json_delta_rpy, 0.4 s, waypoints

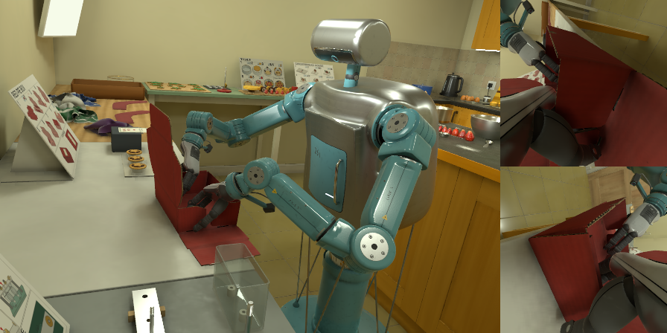R 594 -109 28, 59 -3 -80, -10 99 -11, 53, tips 15 13 125, 21 81 126, 4 81 125. L 576 99 19, 62 9 -78, -17 99 -2, 23, tips 15 -28 124, 20 -66 125, 4 -66 125. Base. Camera 784 923 458, -36 -88 -31, -93 35 10

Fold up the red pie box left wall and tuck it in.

{"right": {"position": {"x": -9.1, "y": 8.9, "z": -2.6}, "rotation": {"roll": -3.8, "pitch": 13.7, "yaw": -2.3}, "grip": 0.58, "thumb": {"thumb_x": 0.1, "thumb_y": -1.7, "thumb_z": -0.1}, "index": {"index_x": 0.0, "index_y": 1.4, "index_z": -0.1}, "middle": {"middle_x": 0.0, "middle_y": 1.2, "middle_z": -0.1}}, "left": {"position": {"x": 1.1, "y": 3.6, "z": -10.7}, "rotation": {"roll": 1.2, "pitch": 0.9, "yaw": 0.3}, "grip": 0.26, "thumb": {"thumb_x": 0.0, "thumb_y": 1.1, "thumb_z": 0.0}, "index": {"index_x": 1.0, "index_y": -0.5, "index_z": 0.3}, "middle": {"middle_x": 0.0, "middle_y": -1.4, "middle_z": 0.0}}, "base": {"forward": -0.1, "left": 0.0, "turn_left": 0.0}}
